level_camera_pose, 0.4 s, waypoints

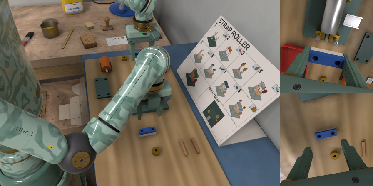R 47 569 484, 1 100 1, 97 -1 22, 55. L 24 517 725, 1 100 0, -97 1 -23, 57. Base. Camera 686, 2 70 71, 100 -3 0
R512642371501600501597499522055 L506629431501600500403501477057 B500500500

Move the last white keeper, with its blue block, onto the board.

R511630391500600501597500522054 L494636458500600499403500477046
